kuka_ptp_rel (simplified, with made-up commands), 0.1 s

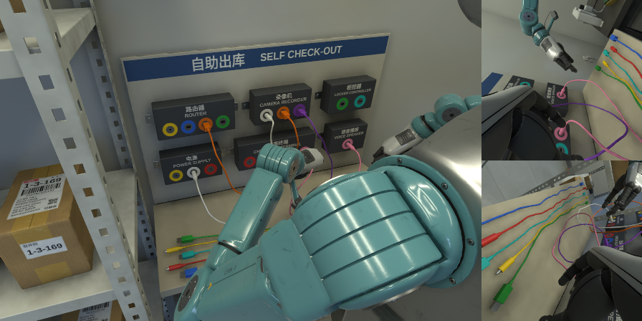R joints 70 71 -80 114 76 -39 -50, 488 -280 115, 45 -18 -87, 15 98 -13, 34, tips 15 12 124, 16 79 125, 7 43 74. L joints 34 25 -40 120 38 -58 -34, 486 18 160, 57 -16 -80, -12 95 -28, 31, tips 15 -13 124, 15 -74 125, 7 -43 74. Torso joints 285. Base. Camera -62 400 625, 78 -30 -54, -38 -93 -2

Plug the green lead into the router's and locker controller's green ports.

R: PTP_REL {A1 -1.92, A2 0.29, A3 0.49, A4 1.61, A5 -7.80, A6 0.95, A7 8.01}
R: GRIP(19.5)
R: SET_thumb({thumb_x 0.0, thumb_y 2.2, thumb_z 0.1})
R: SET_index({index_x 0.0, index_y -3.4, index_z 0.0})
L: PTP_REL {A1 -3.58, A2 0.96, A3 1.66, A4 3.39, A5 -5.08, A6 -0.76, A7 3.21}
L: GRIP(18.6)
L: SET_thumb({thumb_x 0.0, thumb_y -2.6, thumb_z 0.0})
